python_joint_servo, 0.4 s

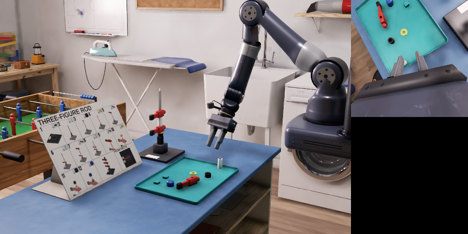R joints 0 60 103 78 32 33, 465 118 835, 15 52 -84, 96 -28 -1, 34. Torso joints 588. Base. Camera -308 1640 1407, 51 -82 -26, -85 -53 0
arm.servo_j([-0.002, 1.043, 1.795, 1.365, 0.561, 0.579])
arm.gripper.move(0.034)
torso.move(0.588)
base.move(0.000, 0.000, 0.000)

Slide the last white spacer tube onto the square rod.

arm.servo_j([-0.069, 1.054, 1.868, 1.466, 0.448, 0.484])
